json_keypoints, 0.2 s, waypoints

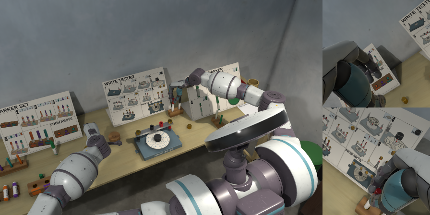R 919 -204 137, -7 23 -97, 96 28 -1, 3, tips 22 46 153, 34 67 154, 9 71 154. L 725 376 239, 44 11 -89, -90 -1 -44, 38, tips 21 -29 153, 34 -87 155, 9 -87 154. Base. Camera -268 465 1309, 66 -32 -67, -43 -90 1
{"right": {"points": [927.9, -231.5, 253.8, 908.0, -207.2, 137.4, 929.9, -200.9, 137.3], "thumb": [21.8, 45.7, 152.9], "index": [33.7, 67.1, 154.5], "middle": [9.2, 70.8, 154.4]}, "left": {"points": [672.7, 362.7, 345.8, 699.5, 375.8, 226.0, 751.3, 376.2, 251.6], "thumb": [21.5, -28.9, 153.0], "index": [33.8, -87.3, 154.7], "middle": [9.1, -86.8, 154.1]}, "base": [0.0, 0.0, 0.000]}

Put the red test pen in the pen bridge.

{"right": {"points": [928.0, -231.5, 293.4, 909.4, -206.8, 177.0, 928.6, -201.2, 176.9], "thumb": [22.5, 52.7, 151.0], "index": [32.7, 63.9, 153.3], "middle": [8.6, 66.3, 152.5]}, "left": {"points": [672.4, 362.8, 345.8, 699.2, 375.9, 226.1, 751.0, 376.4, 251.6], "thumb": [21.7, -28.7, 153.8], "index": [33.9, -87.6, 154.7], "middle": [9.1, -86.5, 154.1]}, "base": [0.1, -0.1, 0.000]}
